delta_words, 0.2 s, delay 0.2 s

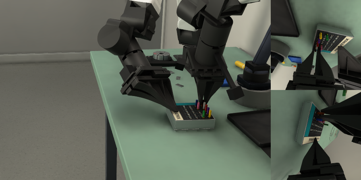R 98 364 768, 44 56 -71, 49 -80 -33, 0. L 167 353 790, -6 92 39, -99 -1 -14, 9. Camera 397, 1 39 92, 100 -3 0

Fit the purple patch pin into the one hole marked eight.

R right 0 L left 3 up 14 tipaway 1 tipleft 1
